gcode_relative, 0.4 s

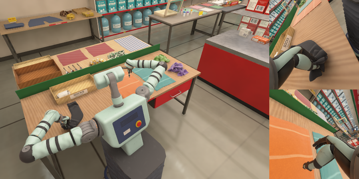R 535 -434 903, 0 0 -100, 70 -72 0, 59, tips 13 3 104, 18 75 106, 3 75 106. L 424 285 791, -8 14 -99, -47 86 16, 0, tips 13 -33 105, 18 -44 106, 2 -41 104. Base. Camera -509 396 1814, 58 -50 -64, -65 -76 0

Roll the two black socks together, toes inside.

T1 G91 G1 X0.0 Y0.0 Z0.0 A0.0 B0.0 C0.0 S59.6
T2 G91 G1 X9.8 Y-18.0 Z12.5 A8.2 B4.6 C0.2 S0.0
